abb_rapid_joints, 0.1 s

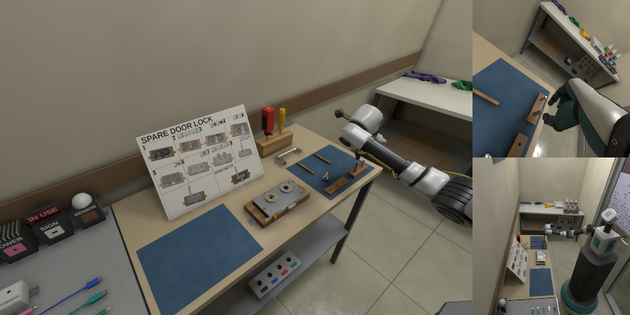R joints 25 42 78 2 -105 87, 410 -620 908, 0 0 -100, -26 -97 0, 9, tips 15 29 124, 15 62 125, 7 43 73, -10 40 65, -21 39 59. Torso joints 338. Base. Camera 320 224 1452, 52 -60 -61, -77 -64 -3
MoveAbsJ [25.4,42.5,77.9,1.8,-104.8,86.8], vmax, fine, tool0;
g_MoveTo 9.0;
Set_thumb [15.2,28.7,124.1];
Set_index [15.4,62.4,124.9];
Set_middle [6.6,43.1,73.3];
Set_ring [-9.7,40.1,65.5];
Set_little [-21.5,38.9,59.1];
Set_torso [337.8];
Set_base [0.0,0.0,0.0];

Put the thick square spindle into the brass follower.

MoveAbsJ [25.3,42.4,78.0,1.7,-104.8,86.7], vmax, fine, tool0;
g_MoveTo 9.6;
Set_thumb [15.2,29.0,124.5];
Set_index [15.4,64.4,124.9];
Set_middle [6.6,43.2,74.7];
Set_ring [-9.7,40.1,66.5];
Set_little [-20.4,38.8,59.5];
